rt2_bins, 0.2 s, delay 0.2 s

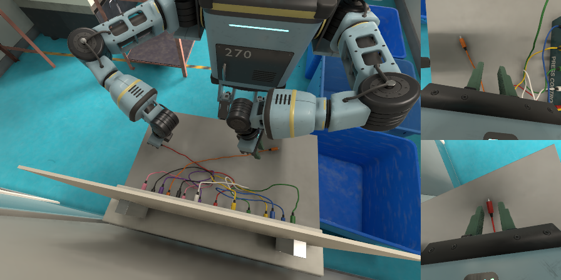R 380 -331 49, -8 -43 -90, -99 17 1, 30. L 388 83 123, 9 43 -90, 98 -22 -1, 30. Base. Camera 675 -13 765, -42 -12 -90, -21 98 -3

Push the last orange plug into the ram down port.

0 128 128 128 128 128 128 186 113 141 116 128 127 157 186 128 128 128
